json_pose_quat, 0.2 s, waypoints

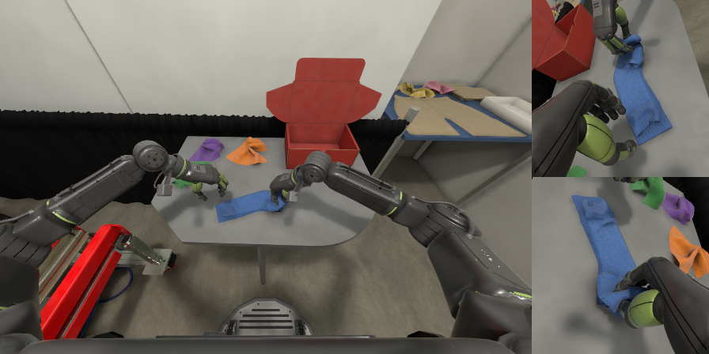R 459 -58 828, -7 -11 -99, 54 83 -13, 0, tips 10 51 119, 22 58 125, 4 63 127, -13 54 122, -28 55 110. L 452 177 879, 0 0 -100, -37 93 0, 40, tips 15 -19 124, 21 -75 125, 4 -74 125, -13 -75 122, -28 -77 109. Base. Head 0 48. Camera 102 1 1360, 67 0 -74, 0 -100 0
{"right": {"position": [0.459, -0.058, 0.828], "rotation": [0.019, -0.284, -0.957, 0.063], "gripper": 0.000, "thumb": [0.010, 0.051, 0.119], "index": [0.022, 0.058, 0.125], "middle": [0.004, 0.063, 0.127], "ring": [-0.013, 0.054, 0.122], "little": [-0.028, 0.055, 0.110]}, "left": {"position": [0.452, 0.177, 0.879], "rotation": [0.002, 0.187, -0.982, 0.000], "gripper": 0.040, "thumb": [0.015, -0.019, 0.124], "index": [0.021, -0.075, 0.125], "middle": [0.004, -0.074, 0.125], "ring": [-0.013, -0.075, 0.122], "little": [-0.028, -0.077, 0.109]}, "base": [0.000, 0.000, 0.000], "head": [-0.001, 0.837]}

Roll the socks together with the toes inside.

{"right": {"position": [0.462, -0.053, 0.832], "rotation": [0.034, -0.283, -0.951, 0.122], "thumb": [0.020, 0.077, 0.103], "index": [0.020, 0.035, 0.114], "middle": [0.004, 0.047, 0.119], "ring": [-0.013, 0.052, 0.121]}, "left": {"little": [-0.027, -0.077, 0.109]}}
